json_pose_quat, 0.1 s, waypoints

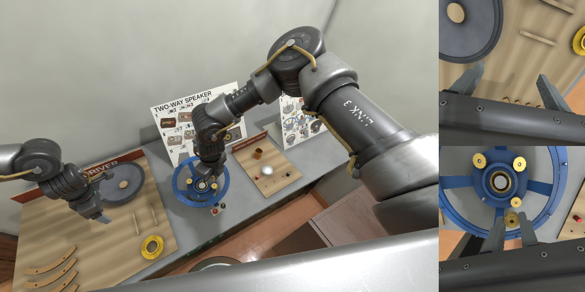R 450 -33 151, 0 0 -100, 67 -74 0, 23. L 398 354 132, 0 0 -100, -91 -42 0, 88. Base. Camera 125 -11 764, 61 -9 -79, -15 -99 0
{"right": {"position": [0.450, -0.033, 0.151], "rotation": [0.001, 0.934, 0.358, -0.001], "gripper": 0.023}, "left": {"position": [0.398, 0.354, 0.132], "rotation": [0.002, -0.843, 0.537, 0.001], "gripper": 0.088}, "base": [0.000, 0.000, 0.000]}

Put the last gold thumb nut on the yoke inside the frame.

{"right": {"position": [0.432, 0.012, 0.134], "rotation": [-0.001, 0.868, 0.496, 0.000], "gripper": 0.000}, "left": {"rotation": [-0.002, -0.841, 0.541, 0.003]}}
